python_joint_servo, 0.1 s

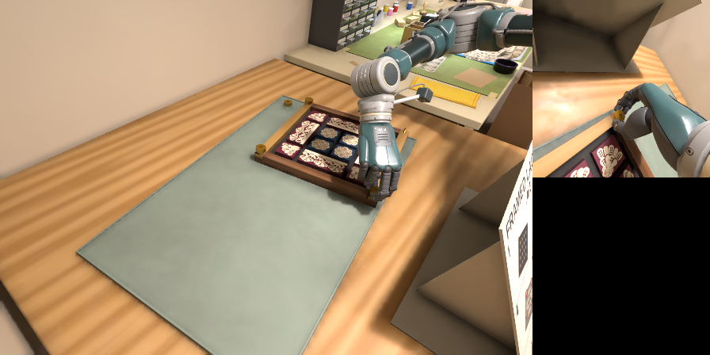R joints 71 42 -87 105 108 -62 -61, 416 -9 49, -2 3 -100, -40 92 4, 15, tips 16 33 123, 24 62 125, 6 64 125, -10 42 56, -22 42 51. Torso joints 611. Base. Camera 477 551 522, 23 -71 -66, -94 -34 3
arm.servo_j([1.246, 0.735, -1.518, 1.829, 1.883, -1.078, -1.060])
arm.gripper.move(0.015)
arm.move_thumb(0.016, 0.033, 0.123)
arm.move_index(0.024, 0.062, 0.125)
arm.move_middle(0.006, 0.064, 0.125)
arm.move_ring(-0.010, 0.042, 0.056)
arm.move_little(-0.022, 0.042, 0.051)
torso.move(0.611)
base.move(0.000, 0.000, 0.000)

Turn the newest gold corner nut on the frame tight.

arm.servo_j([1.242, 0.797, -1.533, 1.927, 1.748, -0.928, -0.787])
arm.gripper.move(0.000)
arm.move_thumb(0.019, 0.062, 0.110)
arm.move_index(0.021, 0.044, 0.118)
arm.move_middle(0.005, 0.049, 0.118)
arm.move_ring(-0.010, 0.043, 0.056)
arm.move_little(-0.021, 0.041, 0.052)
